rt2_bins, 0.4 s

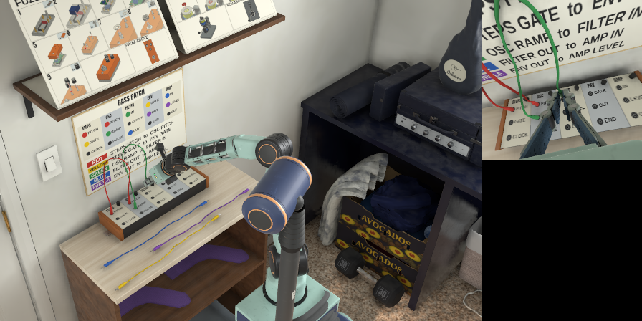R 656 66 120, 67 3 -74, 5 -100 0, 9. Base. Camera -744 1004 1532, 55 -56 -62, -70 -71 1

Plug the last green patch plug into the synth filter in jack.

0 130 130 118 129 127 129 255 128 128 128
